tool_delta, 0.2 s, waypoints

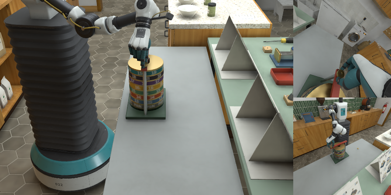R -24 610 1217, 1 100 1, -24 1 -97, 12, tips 16 29 124, 15 66 125, 7 45 62, -10 42 56, -22 42 51. Base. Camera 878, -1 54 84, 100 2 0

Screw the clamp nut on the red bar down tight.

R499499499499499542488t500514496i502485496m500499500r500500500l501500501 B500500500
